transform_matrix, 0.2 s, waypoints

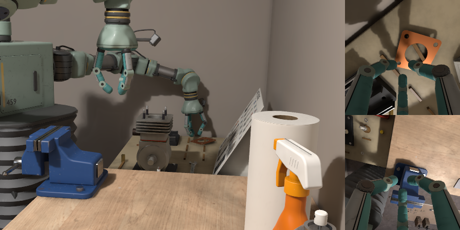R 481 -57 349, 0 0 -100, 11 -99 0, 22, tips 0 -19 146, 16 10 147, -16 10 146. L 334 757 42, 12 5 -99, 95 29 13, 25, tips 0 21 146, 18 -10 147, -18 -10 147. Base. Camera 1046 -886 494, -44 88 -21, 89 45 3
right matrix: 0.994 0.105 0.001 0.481 0.105 -0.994 0.000 -0.057 0.001 0.000 -1.000 0.349; gripper: 0.022; thumb: 0.000 -0.019 0.146; index: 0.016 0.010 0.147; middle: -0.016 0.010 0.146
left matrix: -0.298 0.947 0.123 0.334 0.954 0.294 0.048 0.757 0.010 0.132 -0.991 0.042; gripper: 0.025; thumb: 0.000 0.021 0.146; index: 0.018 -0.010 0.147; middle: -0.018 -0.010 0.147
base: 0.000 0.000 0.000

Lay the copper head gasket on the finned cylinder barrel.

right matrix: 0.994 0.105 0.002 0.481 0.105 -0.994 0.002 -0.057 0.002 -0.002 -1.000 0.349; middle: -0.017 0.010 0.146
left matrix: -0.294 0.947 0.126 0.334 0.956 0.290 0.051 0.758 0.011 0.136 -0.991 0.041
